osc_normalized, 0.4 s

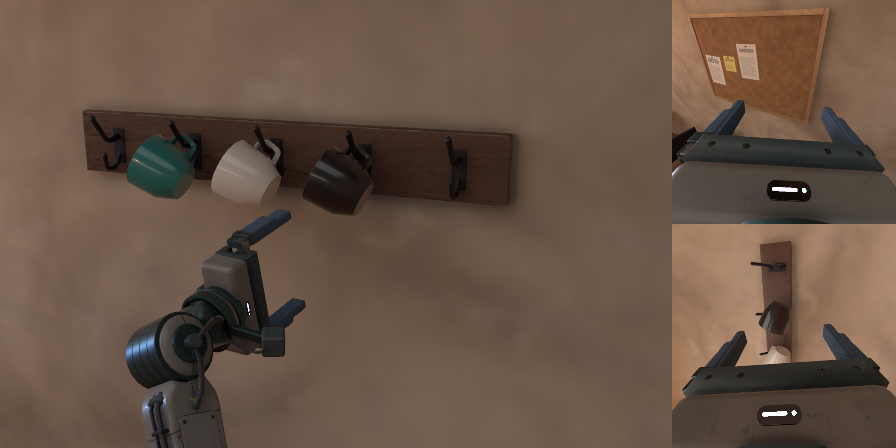R 567 -533 1577, 96 -20 17, 17 -6 -98, 110. L 325 516 1611, 91 41 -7, 41 -91 -6, 110. Camera -342 -954 1917, 89 35 -28, 36 -93 -1

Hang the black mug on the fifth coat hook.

[0.250, 0.031, 0.034, 0.368, -0.208, 0.134, -1.00, 0.003, 0.000, -0.001, 0.000, 0.000, 0.000, -1.00]
